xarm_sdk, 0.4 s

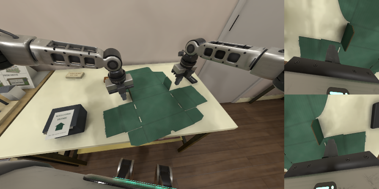R 563 -135 63, 5 8 -100, 48 -88 -5, 0. L 410 145 62, 3 -4 -100, 48 -88 5, 0. Base. Head 8 49. Camera 117 11 437, 65 9 -75, 14 -99 0
right.set_servo_cartesian([563.5, -135.1, 63.0, -177.1, -4.6, 28.3])
right.set_gripper_position(0)
left.set_servo_cartesian([410.3, 145.3, 62.0, 177.1, -0.1, 28.7])
left.set_gripper_position(0)
base.move(0.0, 0.0, 0.0)
head.move(8.0, 48.8)

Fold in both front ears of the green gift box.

right.set_servo_cartesian([500.2, -201.4, 54.5, -178.8, -2.3, 28.9])
left.set_servo_cartesian([321.0, 127.5, 54.7, 179.0, -0.1, 28.8])
base.move(0.0, 0.1, 0.0)
